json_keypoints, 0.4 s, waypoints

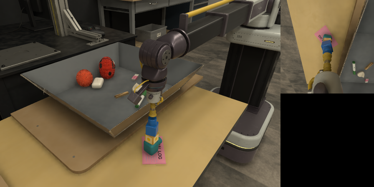R 982 -24 141, 1 0 -100, 31 -95 1, 40. Camera 1387 268 519, -65 -55 -52, -64 77 -1
{"arm": {"points": [981.0, -23.9, 261.0, 973.0, 4.3, 140.9, 991.8, -52.7, 141.2]}}

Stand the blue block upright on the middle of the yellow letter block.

{"arm": {"points": [928.2, -22.5, 316.3, 957.2, 5.0, 199.2, 974.9, -52.0, 205.6]}}
